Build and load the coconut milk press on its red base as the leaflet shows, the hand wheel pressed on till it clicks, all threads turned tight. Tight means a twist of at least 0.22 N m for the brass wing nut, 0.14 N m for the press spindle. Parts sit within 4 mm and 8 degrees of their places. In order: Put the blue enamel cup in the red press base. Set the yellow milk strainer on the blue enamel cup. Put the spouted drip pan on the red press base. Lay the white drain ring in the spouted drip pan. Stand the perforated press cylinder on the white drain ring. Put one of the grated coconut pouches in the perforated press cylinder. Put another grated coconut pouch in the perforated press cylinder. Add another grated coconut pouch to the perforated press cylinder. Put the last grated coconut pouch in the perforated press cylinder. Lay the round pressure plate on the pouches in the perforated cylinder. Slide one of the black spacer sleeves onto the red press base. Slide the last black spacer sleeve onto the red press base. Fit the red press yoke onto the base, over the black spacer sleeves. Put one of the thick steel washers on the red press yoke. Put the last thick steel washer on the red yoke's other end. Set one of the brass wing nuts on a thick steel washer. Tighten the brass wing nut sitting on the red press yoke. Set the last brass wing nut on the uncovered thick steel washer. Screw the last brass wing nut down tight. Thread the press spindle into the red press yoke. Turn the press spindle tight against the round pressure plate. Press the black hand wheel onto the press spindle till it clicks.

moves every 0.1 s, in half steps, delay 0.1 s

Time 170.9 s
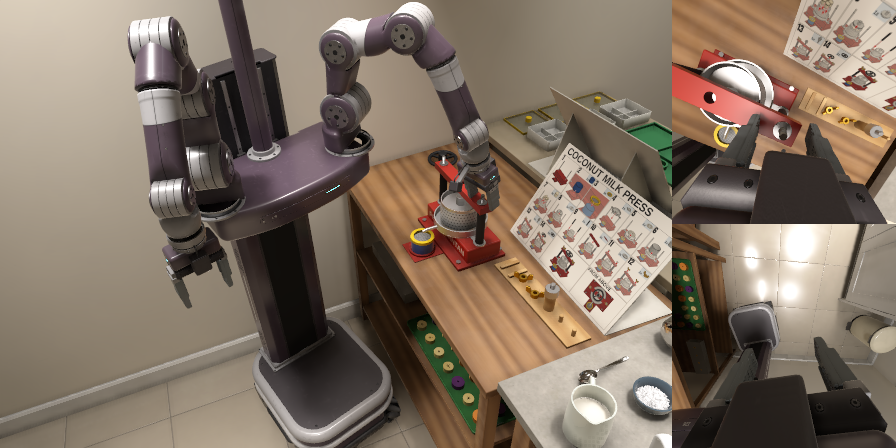C539 R416690436501600500417501444078e413582484 L574720530522596516556501417064e528605535

L499494502
L499478502
L500460500
L508442491498490503500
L521434475496478507500
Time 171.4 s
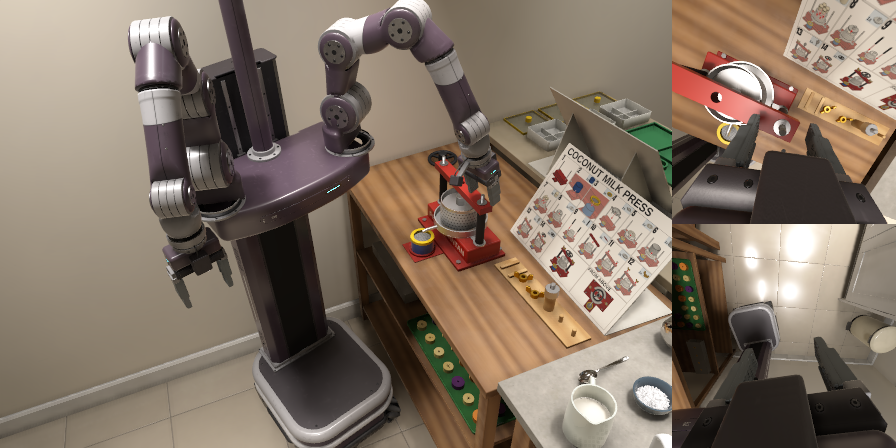C539 R416690436501600500417501444078e413582484 L574714530522596516557501418064e527602536

L546466450491464511500
L567508430487454511500
L575540420484452512500
L574554422483452509500
L562574434484456507500
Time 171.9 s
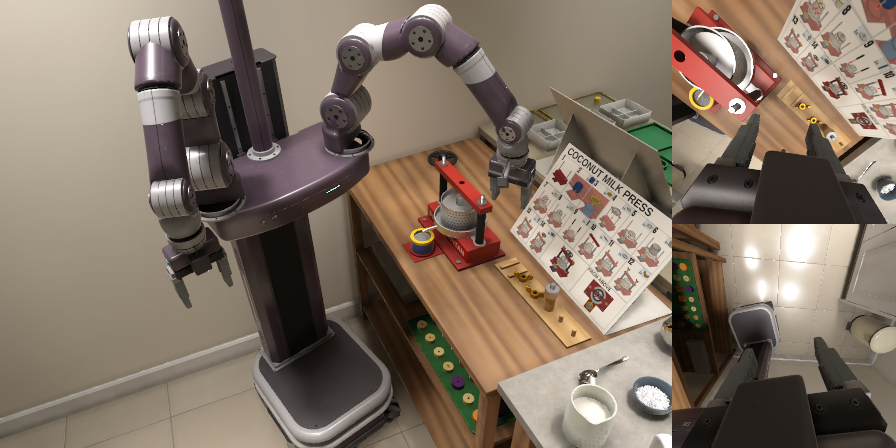C539 R416690436501600500417501444078e413582484 L588713514507599512582501443064e537605530

L548590447486460504500
L531606465487468502500
L517612478488474500500
L508614491489478499500
L501606498492482498500
